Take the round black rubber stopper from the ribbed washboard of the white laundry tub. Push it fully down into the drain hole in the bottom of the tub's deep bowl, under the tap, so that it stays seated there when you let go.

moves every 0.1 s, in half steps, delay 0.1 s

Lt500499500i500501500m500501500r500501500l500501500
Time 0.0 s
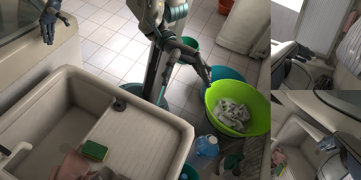C551 R438637425554535424426563477093t515490622i521603619m504605623r487605619l472601598e457565540 L547605346496536407405529516093t515510622i521397619m504395623r487394619l472398598e528549464

L499502502t500488500i500511503m500512500r500512500l500508504
L497504503
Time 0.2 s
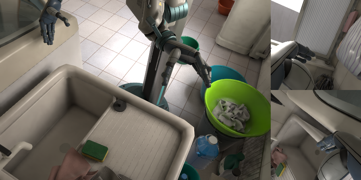C551 R438637425554535424426563477093t515490622i521603619m504605623r487605619l472601598e457565540 L547605346496536407405529516093t515509622i521397619m504396623r487395619l472399599e528549464

L497504503t500489500m500512500r500511500
Lt500488500i500508502m500511500r500510500l501505502
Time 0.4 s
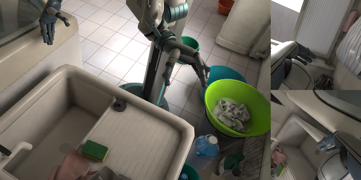C551 R438637425554535424426563477093t515490622i521603619m504605623r487605619l472601598e457565540 L546606346496536407405529516079t515500622i521406622m504405623r487405620l472405602e528549464

Lt500489500i500511501m500512500r500511500l501505502
Lt500490500m500511500r500511500l500506502
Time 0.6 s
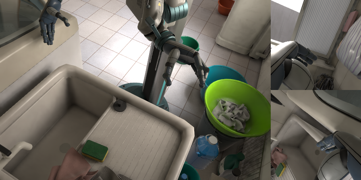C551 R438637425554535424426563477093t515490622i521603619m504605623r487605619l472601598e457565540 L546606346496536407405529516069t515494622i521410623m504411623r488410620l472408603e528549464

Lt500493500m500505500r500504500l500505502
Li500504500m500503500r500504500l500506502
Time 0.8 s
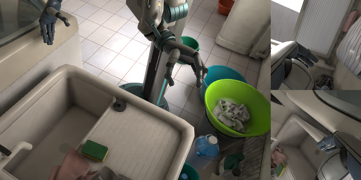C551 R438637425554535424426563477093t515490622i521603619m504605623r487605619l472601598e457565540 L546606346496536407405529516055t515488622i521417623m504418623r488417620l472411604e528549464

Li500504500m500503499l500506502
Lt500502500i500502500m500501500l500502501
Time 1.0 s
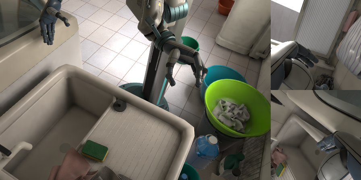C551 R438637425554535424426563477093t515490622i521603619m504605623r487605619l472601598e457565540 L546606346496536407405529516051t515485622i521419623m504419623r488418620l472415605e528549464

L498504499501500498500t500500499l500502501
L494512498505502494500t501487498i500508500m500504500e502498488
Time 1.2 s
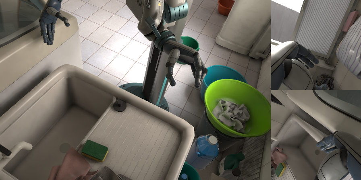C551 R438637425554535424426563477093t515490622i521603619m504605623r487605619l472601598e457565540 L546606346496536407406529516050t515486622i521420623m504421623r488420620l472417606e528549464

L488524495509504489500t500499500i500501500m499500500e507496480
L484534494513504485500i500499500m500499500e509494468
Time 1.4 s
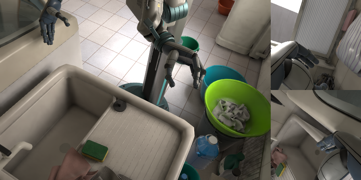C551 R438637425554535424426563477093t515490622i521603619m504605623r487605619l472601598e457565540 L545608346496539408407531517042t516480621i521424623m504422623r488420620l472417606e528549463

L478544495518506479500i500495500e511494459
L471556494523508475500e514494449
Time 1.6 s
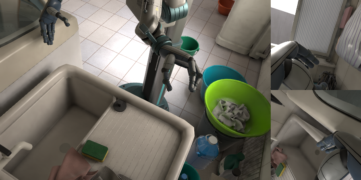C551 R438637425554535424426563477093t515490622i521603619m504605623r487605619l472601598e457565540 L544612345497544410409536521047t515483622i521422623m504421623r488420620l472418606e529548460

L466566497526510472500e514496439
L462572502527512468500e518498432
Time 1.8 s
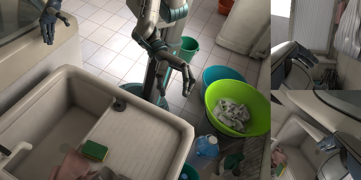C551 R438637425554535424426563477093t515490622i521603619m504605623r487605619l472601598e457565540 L540619345500552415414543527050t515485622i521420623m504420623r488420620l472418606e530547454

L455576507530514468500e523502426
L450580513531516466500e527508418
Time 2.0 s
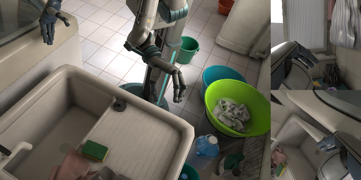C551 R438637425554535424426563477093t515490622i521603619m504605623r487605619l472601598e457565540 L536628346503561421421551536050t515485622i521420623m504420623r488420620l472418606e531547447

L448580519533518467500e531514414
L445580525534520469500e535520409
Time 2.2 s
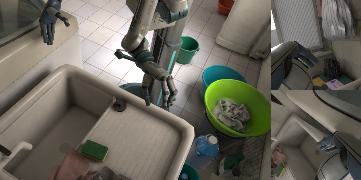C551 R438637425554535424426563477093t515490622i521603619m504605623r487605619l472601598e457565540 L531637348507569428431555546050t515485622i521420623m504420623r488420620l472418606e534548438

L443576531533520470500e536530407
L444570536530520473500e539538407
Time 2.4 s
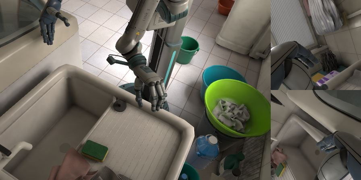C551 R438637425554535424426563477093t515490622i521603619m504605623r487605619l472601598e457565540 L525645351511577437441556558050t515485622i521420623m504420623r488420620l472418606e537550428

L445560540531518476500e543546411
L448550543532516480500e547552416
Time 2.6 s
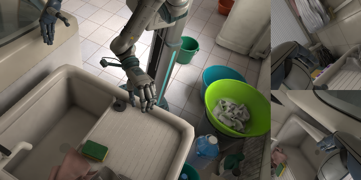C551 R438637425554535424426563477093t515490622i521603619m504605623r487605619l472601598e457565540 L519653356515582445451555568050t515485622i521420623m504420623r488420620l472418606e541554418

L453542544531514484500e546558424
L458534543530512486500e545566428
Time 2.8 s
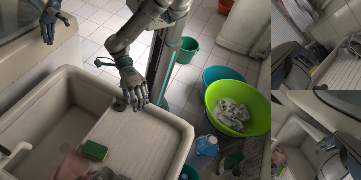C551 R438637425554535424426563477093t515490622i521603619m504605623r487605619l472601598e457565540 L513658361519587454458549577050t515485622i521420623m504420623r488420620l472418606e546560409

L465524541530508489500e545570436
L472518539530506492500e546572442
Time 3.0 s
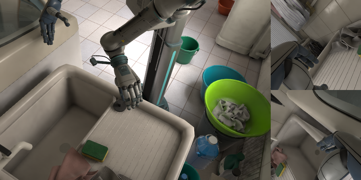C551 R438637425554535424426563477093t515490622i521603619m504605623r487605619l472601598e457565540 L509662366522590464464542583050t515485622i521420623m504420623r488420620l472418606e550567401

L479512535529504493500e544572451
L486508532529502496500e541572461
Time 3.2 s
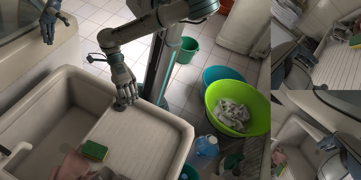C551 R438637425554535424426563477093t515490622i521603619m504605623r487605619l472601598e457565540 L507663370524593474466534588050t515485622i521420623m504420623r488420620l472418606e555575395

L491506529528502498500e538568470
L494504523527500499500e533562476
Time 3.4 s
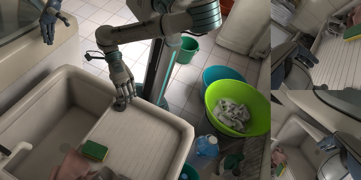C551 R438637425554535424426563477093t515490622i521603619m504605623r487605619l472601598e457565540 L505664374525595484467524591050t515485622i521420623m504420623r488420620l472418606e559582391

L496502520526498501500e531558482
L500502518522498502500e526552488
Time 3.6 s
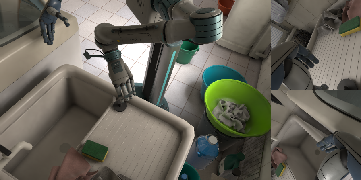C551 R438637425554535424426563477093t515490622i521603619m504605623r487605619l472601598e457565540 L505665377526596494467515593050t515485622i521420623m504420623r488420620l472418606e563589388

L501500514517498501500e523542491
L501500511514498502500e515532494
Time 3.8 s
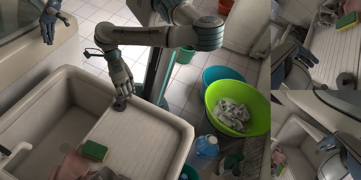C551 R438637425554535424426563477093t515490622i521603619m504605623r487605619l472601598e457565540 L505665379525597502466507594050t515485622i521420623m504420623r488420620l472418606e566595386

L501500508512500502500e510522498
L500500503507500501500
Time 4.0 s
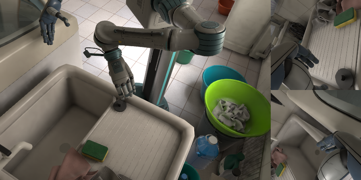C551 R438637425554535424426563477093t515490622i521603619m504605623r487605619l472601598e457565540 L505665381524597507465502594050t515485622i521420623m504420623r488420620l472418606e568599386

hold
L500500500
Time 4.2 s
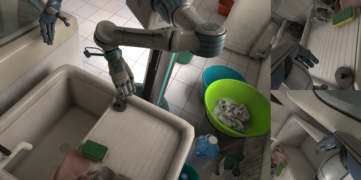C551 R438637425554535424426563477093t515490622i521603619m504605623r487605619l472601598e457565540 L505665381524597509465500594050t515485622i521420623m504420623r488420620l472418606e569600386

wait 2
L500512500t500497500m500501500r500503500l500503501
L500528500t500492499i500503500m500502500
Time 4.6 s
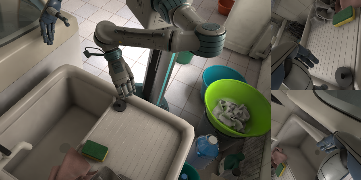C551 R438637425554535424426563477093t515490622i521603619m504605623r487605619l472601598e457565540 L505665381524597509465500594050t515485622i521420623m504420623r488420620l472418606e569600386

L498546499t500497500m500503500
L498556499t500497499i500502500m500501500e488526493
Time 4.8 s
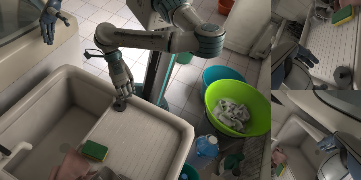C551 R438637425554535424426563477093t515490622i521603619m504605623r487605619l472601598e457565540 L505668381524597509465500594047t515483622i521420623m504421623r488422620l472420607e568601385

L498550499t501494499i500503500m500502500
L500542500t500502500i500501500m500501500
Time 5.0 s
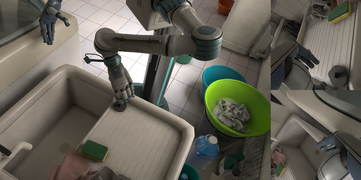C551 R438637425554535424426563477093t515490622i521603619m504605623r487605619l472601598e457565540 L505674381524597509465500594043t515480622i521422623m504422623r488422620l472421607e567603384

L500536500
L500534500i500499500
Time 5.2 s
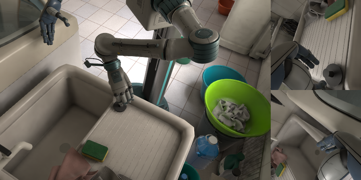C551 R438637425554535424426563477093t515490622i521603619m504605623r487605619l472601598e457565540 L505679381525597509465500594039t516477621i521424623m504423623r488422620l472421607e566605384

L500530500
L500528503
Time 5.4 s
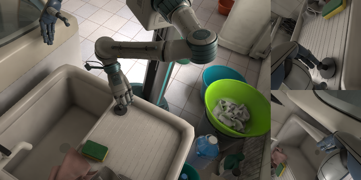C551 R438637425554535424426563477093t515490622i521603619m504605623r487605619l472601598e457565540 L505682381524597508465501594043t515481622i521424623m504423623r488422620l472421607e565605384

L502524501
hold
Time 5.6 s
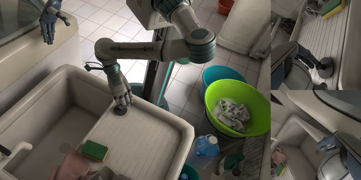C551 R438637426554535424426563477093t515490622i521603619m504605623r487605619l472601598e457565540 L504683381524597507465502594044t515482622i520422623m504423623r488422620l472421607e563605383

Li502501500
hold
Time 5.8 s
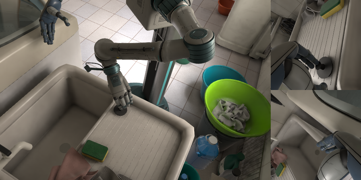C551 R438637426554535424426563477093t515490622i521603619m504605623r487605619l472601598e457565540 L504684381524597507465502594044t515482622i520422623m504423623r488422620l472421607e563605383

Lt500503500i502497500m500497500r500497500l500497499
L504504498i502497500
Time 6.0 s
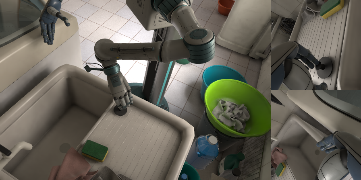C551 R438637426554535424426563477093t515490622i521603619m504605623r487605619l472601598e457565540 L504684381524597507465502594044t515482622i520423623m504423623r488422620l472421607e563605383

L504494498i502497500m500497500
L503476497i502496500
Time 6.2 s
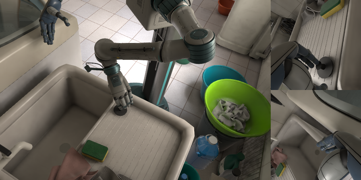C551 R438637425554535424426563477093t515490622i521603619m504605623r487605619l472601598e457565540 L505684381524597507465501594048t515484622i521422623m504421623r488420620l472418606e563605383

L502458494
L503450487i500499500
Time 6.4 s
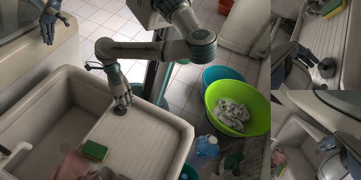C551 R438637425554535424426563477093t515490622i521603619m504605623r487605619l472601598e457565540 L505681380524597508465501594050t515485622i522419623m504420623r488420620l472418606e565605384

L504454480i499501500
L504466480
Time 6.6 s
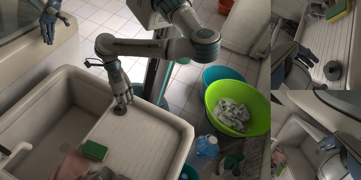C551 R438637425554535424426563477093t515490622i521603619m504605623r487605619l472601598e457565540 L505675379524597509465500594051t515485622i522419623m504420623r488420620l472418606e567605384

L503480484i499501500
L501490493
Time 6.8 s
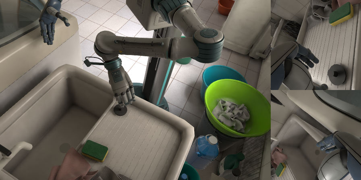C551 R438637425554535424426563477093t515490622i521603619m504605623r487605619l472601598e457565540 L505672377524597509465500594050t515485622i522420623m504420623r488420620l472418606e569605385

hold
L500500500
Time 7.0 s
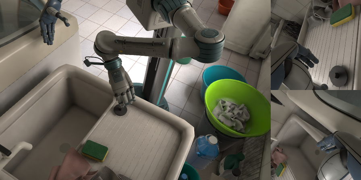C551 R438637425554535424426563477093t515490622i521603619m504605623r487605619l472601598e457565540 L506671376524597509465500594050t515485622i521420623m504420623r488420620l472418606e570605385

hold
L500502500i500501500r500503500l500503501
L500514500t500495500i500504500m500502500
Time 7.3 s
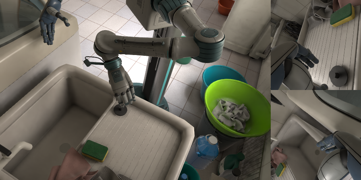C551 R438637425554535424426563477093t515490622i521603619m504605623r487605619l472601598e457565540 L506671376524597509465500594050t515485622i521420623m504420623r488420620l472418606e570605385

L500526500t500497500i500503500m500503500
L501534498t500496500i500503500m500501500
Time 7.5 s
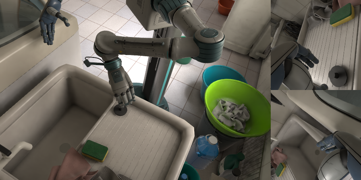C551 R438637425554535424426563477093t515490622i521603619m504605623r487605619l472601598e457565540 L506672376524597509465500594049t515484622i521421623m504420623r488422620l472420607e569605385

L501538498t500499500i500501500m500502500
L500538500t500498500i500502500
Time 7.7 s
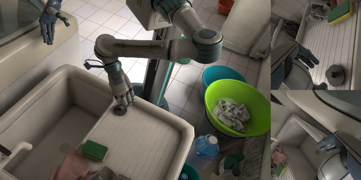C551 R438637425554535424426563477093t515490622i521603619m504605623r487605619l472601598e457565540 L506676376524597509465500594044t515482622i521423623m504422623r488422620l472421607e569606384

L499536502t500503500i500500501m500501500
L499532502t500501500i500499500
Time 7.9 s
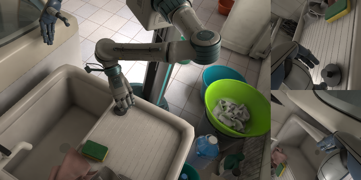C551 R438637425554535424426563477093t515490622i521603619m504605623r487605619l472601598e457565540 L506680376524597509465500594043t515481622i521424623m504423623r488422620l472421607e567606384

L500526500i500499500
L500514500
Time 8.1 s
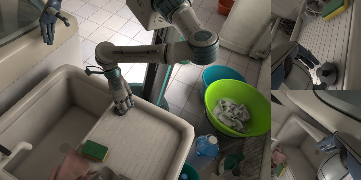C551 R438637425554535424426563477093t515490622i521603619m504605623r487605619l472601598e457565540 L506684376524597509465500594044t515482622i521423623m504423623r488422620l472421607e566606384

hold
hold
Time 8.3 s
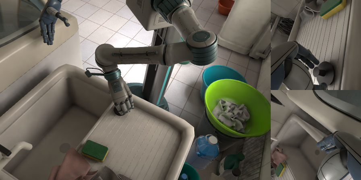C551 R438637425554535424426563477093t515490622i521603619m504605623r487605619l472601598e457565540 L506686376524597509465500594044t515482622i521423623m504423623r488422620l472421607e565607384

Lt500494500i500506500m500506500r500507500l500506501
Lt500488500i500512500m500512500r500513500l500512501
Li500512500m500512500r500513500l500512501
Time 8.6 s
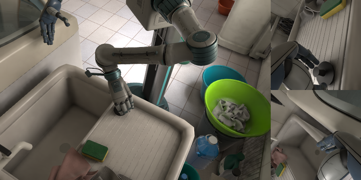C551 R438637425554535424426563477093t515490622i521603619m504605623r487605619l472601598e457565540 L506686376524597509465500594043t515482622i521424623m504424623r488424620l472422607e566607384

Lt500489500i500513499m500512500r500512500l501511500
Lt500491500i500507499m500505500l501508500
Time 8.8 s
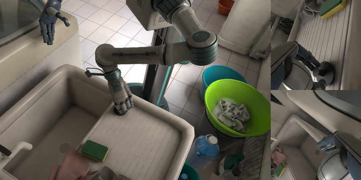C551 R438637425554535424426563477093t515490622i521603619m504605623r487605619l472601598e457565540 L506686376524597509465500594025t515473622i521433623m504433623r488433620l472431608e566607384

Lt500497500i500505499m500505500
Lt500497500
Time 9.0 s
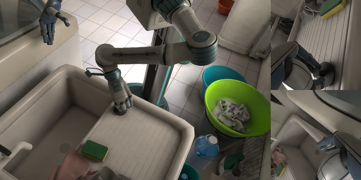C551 R438637425554535424426563477093t515490622i521603619m504605623r487605619l472601598e457565540 L506686376524597509465500594014t515468622i521439623m504438623r488439620l473436608e566607384

Lt500499499m500501500r500505499l500505500
Lt501495498i500503499m500501499
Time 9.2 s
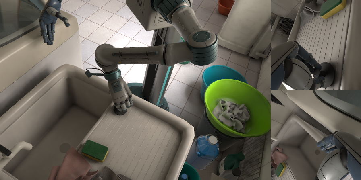C551 R438637425554535424426563477093t515490622i521603619m504605623r487605619l472601598e457565540 L506686376524597509465500594012t515467622i521440622m504440623r488440620l473438608e566607384

Lt501496498i500502499
hold
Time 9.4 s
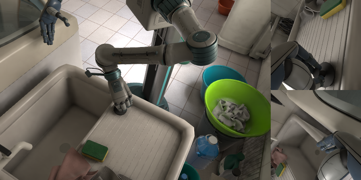C551 R438637425554535424426563477093t515490622i521603619m504605623r487605619l472601598e457565540 L506686376524597509465500594011t515466622i521440622m504440623r488443619l473442608e566607384

Li500502500
Lt500498500i500503500
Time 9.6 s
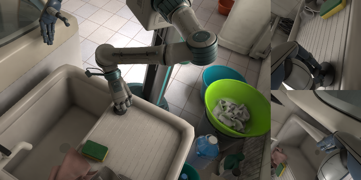C551 R438637425554535424426563477093t515490622i521603619m504605623r487605619l472601598e457565540 L506686376524597509465500594009t515465621i521440622m504441622r488445619l473443608e566607384

L500490500
L500476500e512504502
